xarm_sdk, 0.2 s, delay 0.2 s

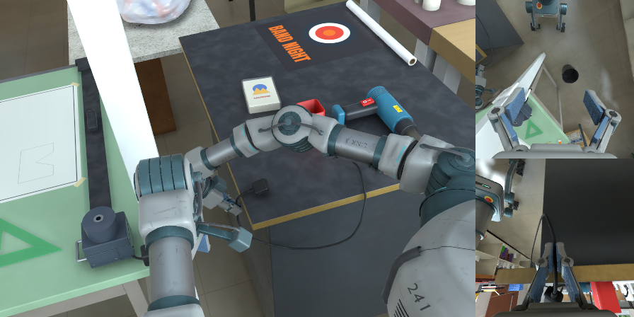R 530 -337 877, -51 -29 -81, 49 -87 0, 5. L 443 94 1224, 0 0 -100, 0 100 0, 96. Base. Camera 201 455 1868, 26 -68 -68, -96 -28 -9
right.set_servo_cartesian([529.9, -336.9, 876.7, 179.6, 35.7, 29.1])
right.set_gripper_position(43)
left.set_servo_cartesian([442.8, 93.5, 1224.4, 179.9, -0.1, -179.9])
left.set_gripper_position(850)
base.move(0.0, 0.0, 0.0)

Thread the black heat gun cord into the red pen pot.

right.set_servo_cartesian([531.8, -335.9, 879.7, 179.7, 35.7, 29.1])
right.set_gripper_position(0)
left.set_servo_cartesian([443.1, 93.7, 1224.2, 180.0, 0.0, -179.9])
